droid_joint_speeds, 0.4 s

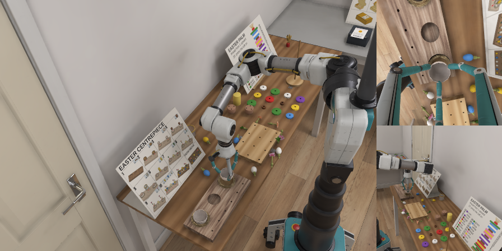R joints 78 28 -96 100 -103 80 -41, 437 -11 85, 0 0 -100, 42 -91 0, 54, tips 0 -33 199, 29 17 199, -29 17 199. Torso joints 400. Base. Camera 242 959 1388, 24 -67 -70, -97 -24 -10

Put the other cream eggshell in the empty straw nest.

[0.00, 0.00, 0.00, 0.00, 0.00, 0.00, 0.00, 0.78, 0.000, 0.000, 0.000, 0.000, 0.000, 0.000, 0.000, 0.000, 0.000, 0.000, 0.000, 0.000, 0.000]
